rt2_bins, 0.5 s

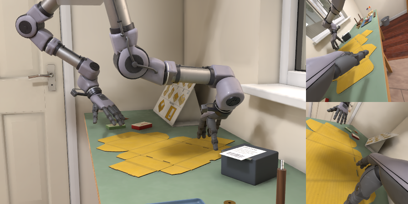R 400 -78 846, 0 10 -99, -4 99 10, 96, tips 15 -12 123, 26 105 124, 5 106 125, -16 106 122, -40 102 103. L 72 256 847, 6 -9 -99, -53 84 -11, 48, tips 78 -79 88, 30 -138 103, 5 -146 109, -19 -133 108, -42 -113 96. Base. Camera -66 -1202 1180, 23 96 -16, 97 -24 -1

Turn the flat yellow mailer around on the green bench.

0 128 128 128 128 128 128 0 142 135 130 129 134 126 128 130 128 128 129 128 128 128 128 128 128 128 128 128 128 177 124 125 127 127 127 128 128 126 127 128 126 126 127 126 125 128 128 128
